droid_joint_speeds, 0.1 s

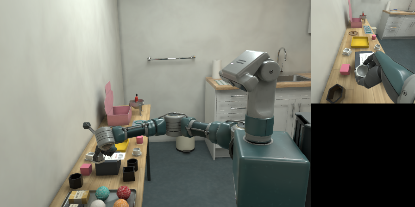R joints 85 37 -85 78 37 -101 147, 704 -291 950, 55 -10 -83, -18 -98 1, 24, tips 15 19 124, 15 72 125, 6 44 63, -10 41 57, -22 41 52. Torso joints 626. Base. Camera 181 714 1501, 22 -94 -27, -98 -22 -4

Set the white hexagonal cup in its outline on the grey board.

[-0.02, 0.51, 0.12, 0.14, -0.02, 0.38, -0.45, 0.90, 0.000, 0.000, 0.000, 0.000, 0.000, 0.000, 0.000, 0.000, 0.000, -0.003, 0.012, -0.005, 0.000, 0.000, 0.000, 0.000, 0.000, 0.000, 0.00]
